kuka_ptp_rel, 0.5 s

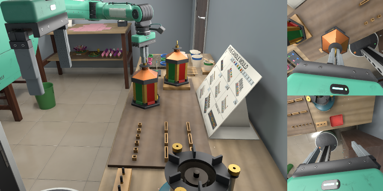R joints 125 67 -101 130 -67 98 -118, 404 -296 433, 0 0 -100, 0 -100 0, 110. L joints 67 68 -69 114 81 -91 5, 513 370 235, 1 -1 -100, -63 -78 0, 4. Torso joints 732. Base. Camera 594 -660 575, -8 89 -45, 100 7 -3

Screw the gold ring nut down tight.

L: PTP_REL {A1 -0.04, A2 -0.02, A3 -0.13, A4 0.12, A5 -0.41, A6 -0.14, A7 -24.90}
L: GRIP(0.2)
